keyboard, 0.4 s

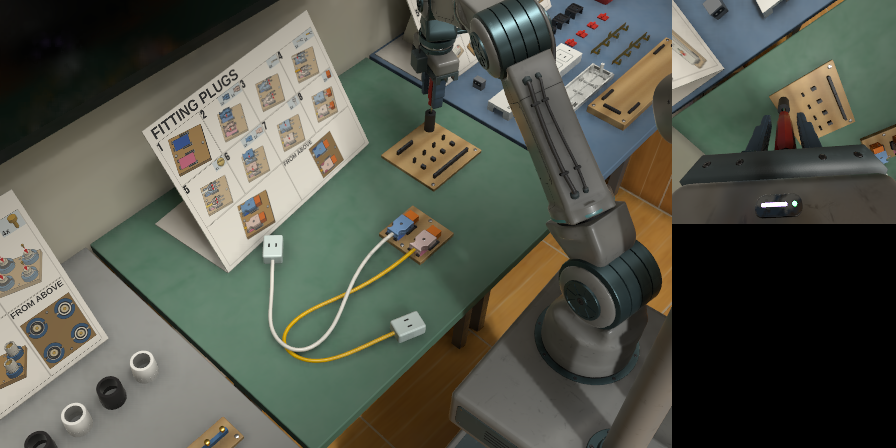R 165 1072 1251, 0 100 0, 35 0 -94, 36. Base. Camera 1932, -2 76 65, 100 2 0

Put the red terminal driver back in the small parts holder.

> d1 r33
